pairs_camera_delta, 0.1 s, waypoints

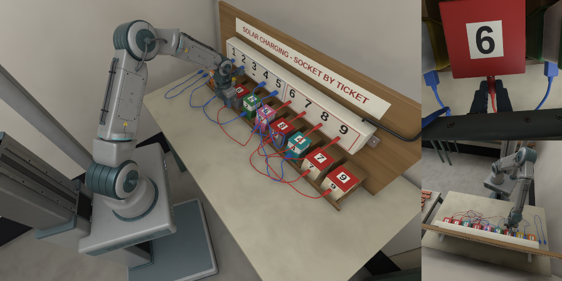R 79 -172 1030, 18 54 82, 54 64 -54, 12. Base. Camera 784, -10 -59 -80

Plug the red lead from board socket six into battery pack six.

position x=+10 y=-4 z=+2 rotation rx=+0.3 ry=+0.0 rz=-0.3 grip=-12 | base forward=+0 left=+0 turn_left=+0.0
